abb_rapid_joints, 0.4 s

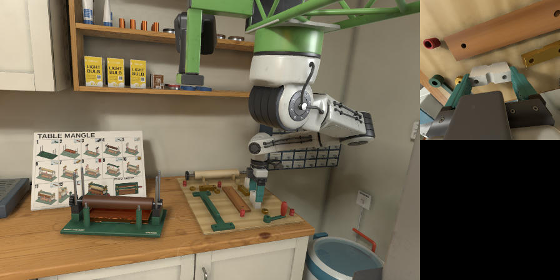R joints 74 80 -117 120 67 -72 -32, 730 -159 954, 0 0 -100, 99 -10 0, 79. Torso joints 575. Base. Camera -210 300 1423, 94 -25 -23, -24 -97 6
MoveAbsJ [74.2,79.8,-117.4,119.6,66.5,-72.3,-32.4], vmax, fine, tool0;
g_MoveTo 79.2;
Set_torso [574.9];
Set_base [0.0,0.0,0.0];

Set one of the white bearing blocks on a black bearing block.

MoveAbsJ [74.3,82.3,-114.1,123.2,69.6,-74.7,-30.8], vmax, fine, tool0;
g_MoveTo 69.0;
Set_base [0.0,-0.1,0.0];
